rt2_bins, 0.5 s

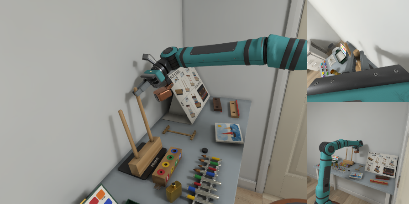R 800 90 296, 37 81 -46, 85 -49 -18, 14. Camera 356 695 588, 47 -78 -42, -87 -48 -8

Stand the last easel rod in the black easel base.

0 122 128 99 128 128 128 254
